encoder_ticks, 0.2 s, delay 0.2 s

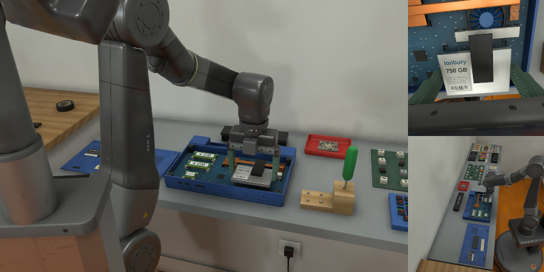R joints 36 21 98 0 61 -17, 341 -285 883, 0 1 -100, -33 -94 -1, 99. Torso joints 326. Base. Camera -486 -192 1438, 88 3 -47, 0 -100 -5
2459,2284,3167,2051,2745,1855,99,326,0,0,2048

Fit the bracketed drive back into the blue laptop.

2458,2306,3186,2051,2704,1856,89,326,0,0,2048
